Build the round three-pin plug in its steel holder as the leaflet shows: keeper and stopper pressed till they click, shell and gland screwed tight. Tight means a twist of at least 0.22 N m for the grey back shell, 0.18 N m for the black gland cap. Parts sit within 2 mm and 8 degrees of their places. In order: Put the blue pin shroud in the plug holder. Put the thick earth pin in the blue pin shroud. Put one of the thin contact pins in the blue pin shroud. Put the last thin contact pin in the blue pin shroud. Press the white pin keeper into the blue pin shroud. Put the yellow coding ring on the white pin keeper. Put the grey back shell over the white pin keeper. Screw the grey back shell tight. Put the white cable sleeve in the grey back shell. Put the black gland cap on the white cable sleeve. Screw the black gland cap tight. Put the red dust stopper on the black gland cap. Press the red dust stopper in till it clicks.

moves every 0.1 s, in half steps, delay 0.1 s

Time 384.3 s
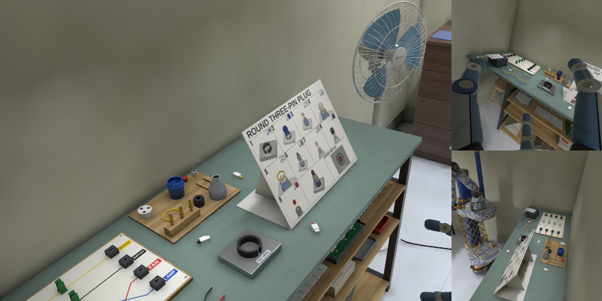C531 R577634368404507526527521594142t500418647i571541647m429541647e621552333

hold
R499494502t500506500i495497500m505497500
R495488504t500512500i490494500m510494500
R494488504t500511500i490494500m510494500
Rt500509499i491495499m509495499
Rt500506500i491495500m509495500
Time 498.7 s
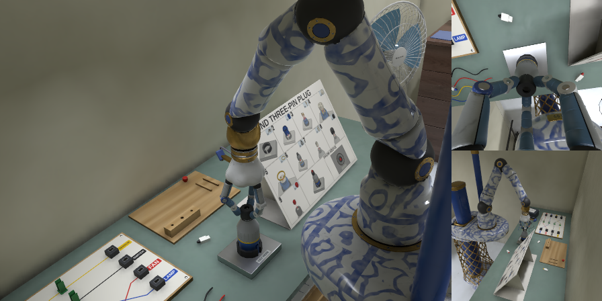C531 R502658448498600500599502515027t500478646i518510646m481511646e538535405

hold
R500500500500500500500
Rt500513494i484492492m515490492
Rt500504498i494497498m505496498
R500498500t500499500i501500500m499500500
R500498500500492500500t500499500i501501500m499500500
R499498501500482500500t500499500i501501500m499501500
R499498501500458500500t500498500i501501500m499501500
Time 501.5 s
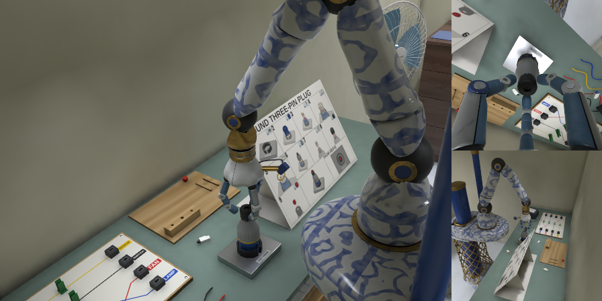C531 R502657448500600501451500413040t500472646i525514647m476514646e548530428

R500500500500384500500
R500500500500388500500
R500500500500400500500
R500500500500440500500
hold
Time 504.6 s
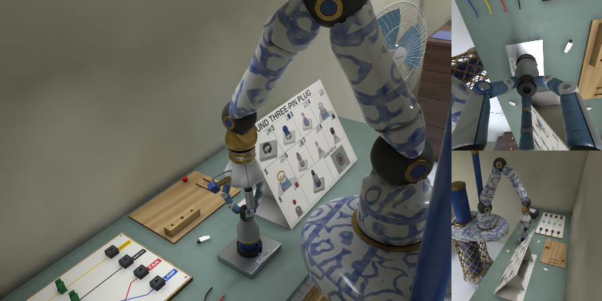C531 R502658448501600500491500600027t500478645i519511646m481510646e542532416

R500500500501616501500
R500500500500616500500e484512464
R500500500500614500500
R500500500500604500500
R501500501500586500500
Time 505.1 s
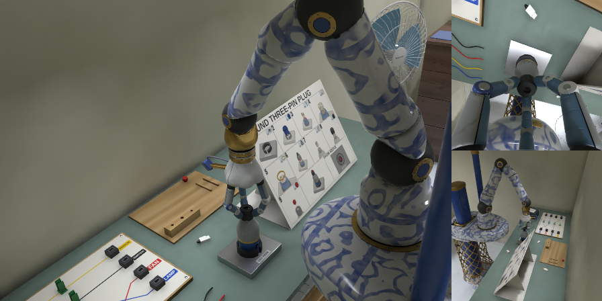C531 R502658448500600500585500553027t500478645i519510646m482511646e538534407

R500500500501550499500
hold
R501498501500502500500
hold
hold
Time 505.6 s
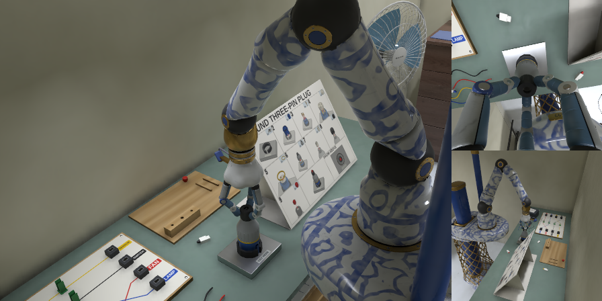C531 R502658448500600500599500514027t500478645i519510646m482511646e536536403

Rt500511495i483491492m516493492
R500498500t500504499i494497498m506497498
R500496500500492500500t500499500i501500500m499500500
R500498500500480500500t500499500i501500500m499501500
R500498500500456500500t500498499i501501499m499501499
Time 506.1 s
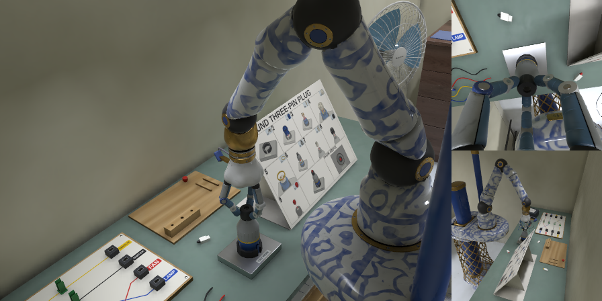C531 R502658448500600500598500519030t500477646i521511647m480511646e536536404

R500498500500432500500t500498499i501501499m499501499
R500500500500408500500t500497500i502501500m498501500
R500500500500392500500t500498500i502501500m498501500
R500500500500386500500t500500501m499501500
R500498500500384500500t500500501i502501500m499501500
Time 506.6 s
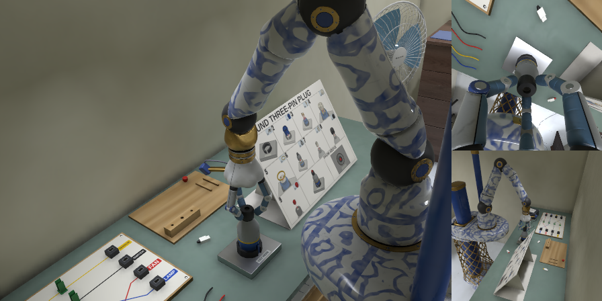C531 R502658448500600501555499583036t500474645i523513646m478513646e539533410

R500498500500384500500t500499500m499501500
R501500501500384500500t500498500
R500500500499384499500i501501501m499501501
R500500500499384499500m499501501e505496517
R500500500500384500500t500499501
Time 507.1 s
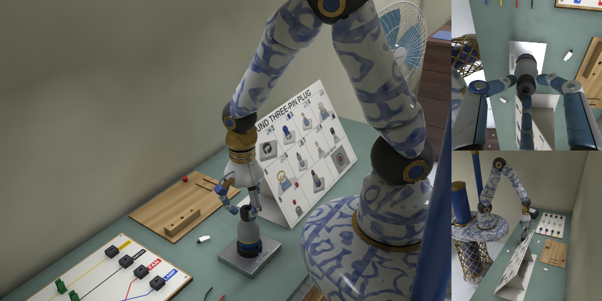C531 R502658448500600501450500586039t500473646i525514647m476514646e543531418

R500500500500384500500
R500498500499384499500
R500498500499384499500
R500500500500384500500
R500500500500384500500
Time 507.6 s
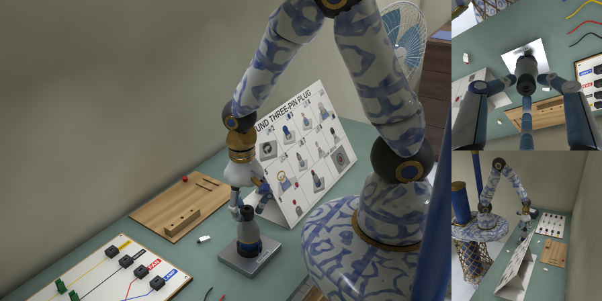C531 R502658448500600500400500493041t500472647i525514647m476514647e545530424

R500500500500386500500
R501500501500386500500
R501500501501384499500
R500500500501384499500
R500500500499384499500
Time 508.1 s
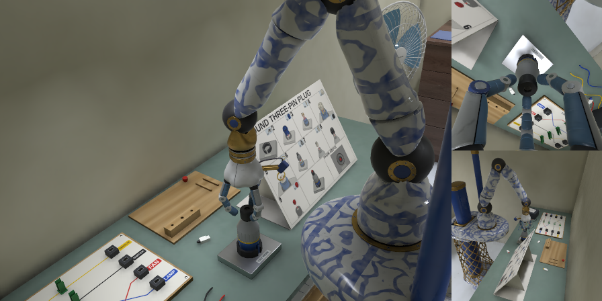C531 R502658448500600501461501408041t500472647i525514647m476514647e547530429

R500500500499384499500e505500512
R500500500500388500500
R501498499500398500500
R500498500500438500500
R500500500
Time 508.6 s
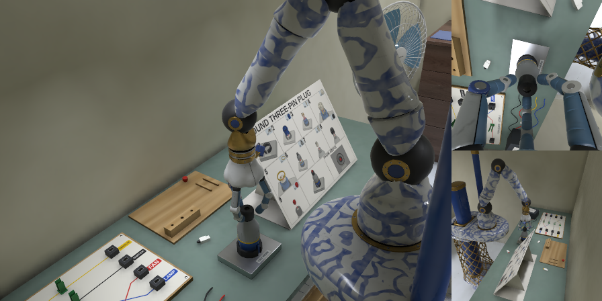C531 R502658448500600500557500418041t500472647i525514647m476514647e549530433

R500500500500498500500
hold
Rt500503500i497498500m503498500
R500500500500506500500t500505500i495497500m505497500
R500500500500512500500t500505500i495497500
R500500500500518500500t500505500i495497500m505497500
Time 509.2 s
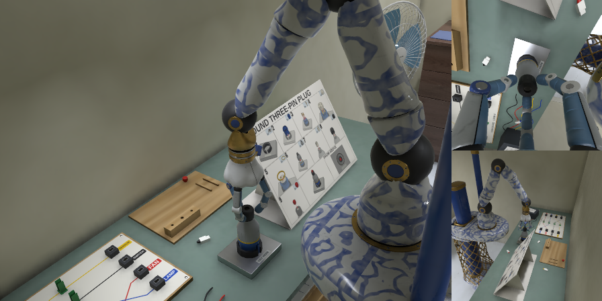C531 R502658448500600500558500419036t500474647i523513647m478513647e549530433

R500500500500526500500t500505500i499500500m501499500
R500500500500546500500t500501500i497499499m502498499
R500500500500570500500t500507497i488495495m510493495
R500502500501592501500t500513494i480490490m518489491
R500502500501608501500t500517491i476487486m522487487
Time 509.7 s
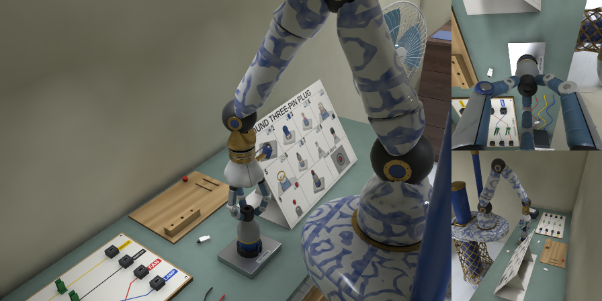C531 R502658448501600500524500403030t500478647i521511647m480512647e548530432

R500500500500614500500i477488487
R500500500499616501500
R500500500499616501500e491500478
R500500500500616500500
R499500499500616500500
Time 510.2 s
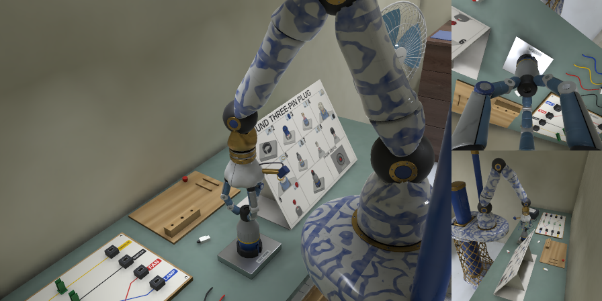C531 R502658448500600500427500432027t500479646i520510646m482511646e546530427

R500500500500616500500
R500500500500616500500
R499500501500616500500
R499500501500616500500i476490488
R500500500500616500500
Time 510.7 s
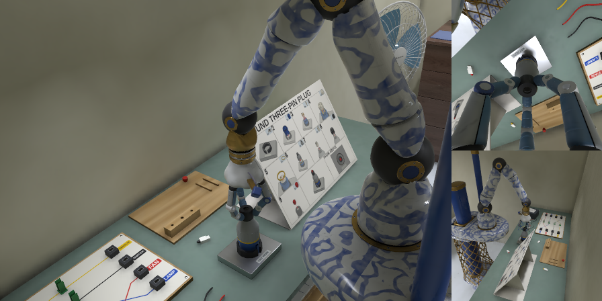C531 R502658448500600500406500535027t500479646i520510646m482511646e544531422

R500500500501616501500e489504472
R500500500501616501500
R500500500500616500500
R501500501500616500500
R500500500500616500500
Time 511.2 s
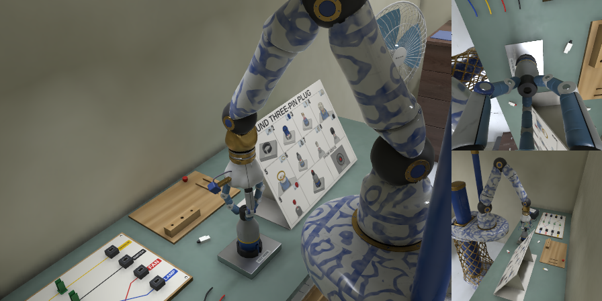C531 R502658448500600500490500599027t500480646i520510646m482511646e541532416

R500500500500616500500
R500500500500616500500e484512461
R500500500500614500500
R500500500503604500500
R501500501501588499500
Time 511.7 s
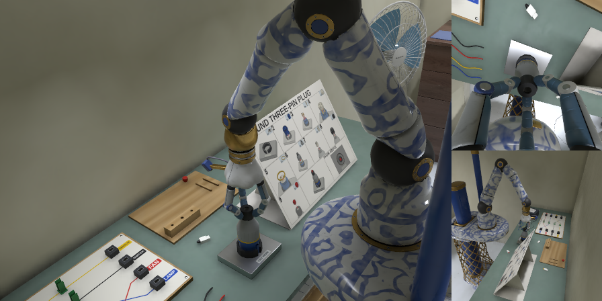C531 R502658448500600500584500554027t500480646i520510647m482511646e537535407

R500500500500552500500
R500500500500518500500
hold
hold
R500498500t500512495i482492491m516490492
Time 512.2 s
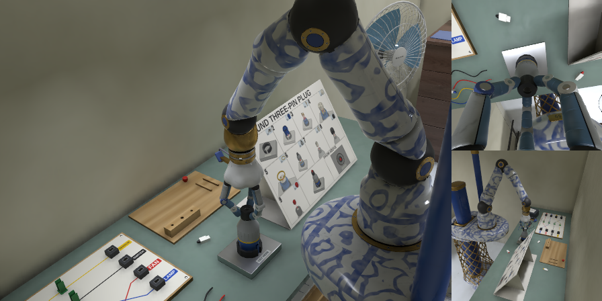C531 R502659448501600500599499514027t500480646i520511647m482511646e535537403

R500496500500498500500t500504499i493497498m506497498
R500498500500492500500t500499500i501500500m499500500
R500498500500480500500t500499500i501501500m499501500
R500498500500456500500t500498499i502501499m499501499
R500498500500432500500t500498499m499501499
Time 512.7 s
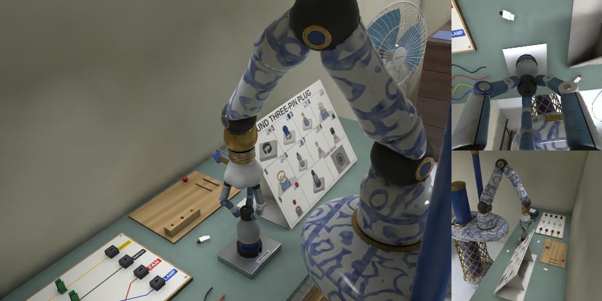C531 R502658448501600500597499526031t500477646i521512647m479512647e536536403

R500500500500408500500t500496500i504501500m498502500
R501500501500392500500t500497500m498502500
R501498501499386501500i502501500
R500498500499384501500t500499500i501501500
R500500500500384500500t500499501i500501500m499500500
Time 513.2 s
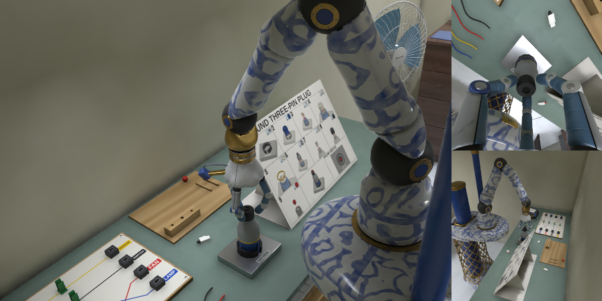C531 R502658448500600500535500594038t500474646i525513647m477514646e540533412

R500500500500384500500t500498501m499500500
R500500500500384500500i500501500
R500500500500384500500
R500500500499384499500e506498516
R500498500499386499500
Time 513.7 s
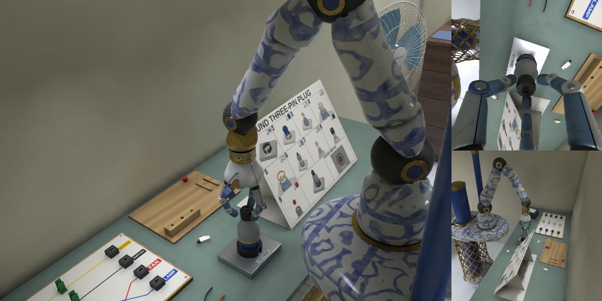C531 R502658448500600501432499573040t500472647i524514647m476514646e543531420

R500498500500386500500
R500500500500384500500
R500500500500384500500
R500500500500384500500
R501500501501384499500
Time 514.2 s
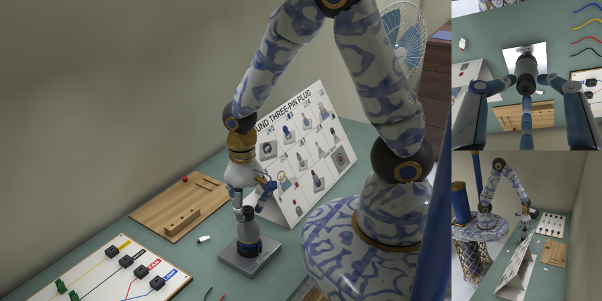C531 R502658448500600500404500472040t500472647i525514647m476514646e545530425

R500500500501384499500
R500500500500384500500
R500500500499384499500
R500500500500384500500
R500500500500386500500
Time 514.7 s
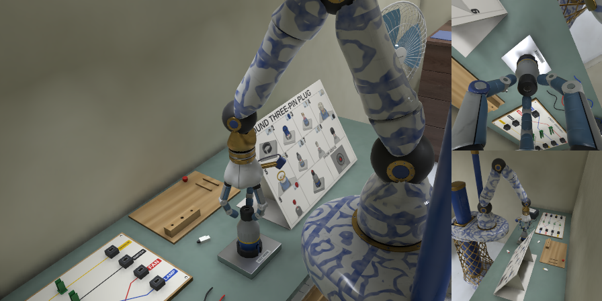C531 R502658448500600500483500402040t500472647i525514647m476514646e547530430

R501498499500390500500
R500500500500400500500e502500509
R500500500500438500500
hold
R501500501500498500500
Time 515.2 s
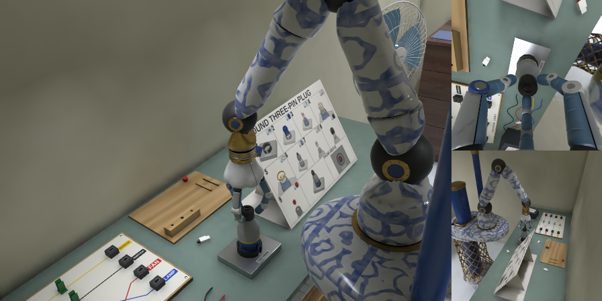C531 R502658448500600500559500420040t500472647i525514647m476514646e548530433

hold
R500500500t500503500i498499500m502499500
R500498500500506500500t500505500i496497500m504498500
R500498500500512500500t500505500
R500500500500516500500t500505500i496497500m504498500
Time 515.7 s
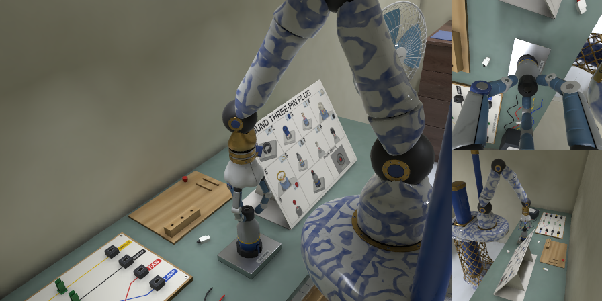C531 R502658448500600500557500418035t500475647i522513647m478513646e548530433

R500500500500526500500t500505500i495498500m504497500
R500500500500548500500t500505500i499500500m500499500
R500502500500570500500t500503499i494498498m505497498
R500502500500592500500t500510495i486493493m513492493
R500502500500608500500t500515492i478488488m521487489
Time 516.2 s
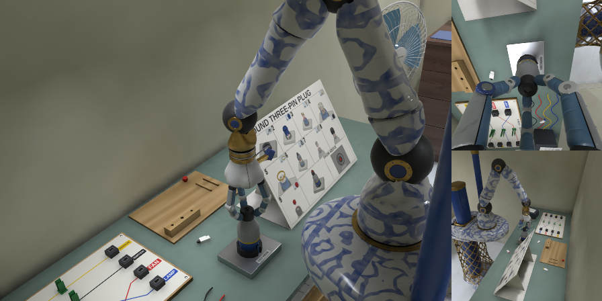C531 R502659448500600500515500401030t500479647i521511647m480513647e548530432

R500502500500614500500t500517492i477488487m521487488
R499500499500616500500t500516492
R499500499500616500500
R500500500500616500500
R500500500500616500500e490502477
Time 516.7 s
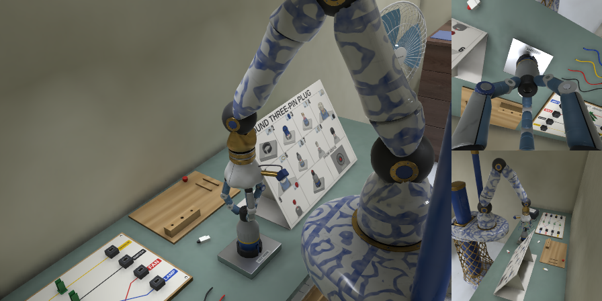C531 R502659448500600500419501441027t500480646i520511646m481512646e546530428

R500500500501616501500
R500500500501616501500
R500500500499616501500
R499500501499616501500
R499500501500612500500
